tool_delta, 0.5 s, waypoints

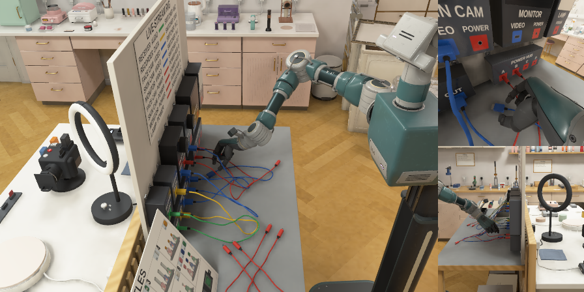R -35 921 1173, -46 85 -26, -50 0 87, 18, tips 21 16 124, 21 58 125, 6 41 88, -9 33 67, -20 34 60. Base. Camera 972, -2 58 81, 100 3 0

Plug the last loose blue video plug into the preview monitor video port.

R505512529513489477501t500500500i501500500m500499505r500500500l501500500 B500500500
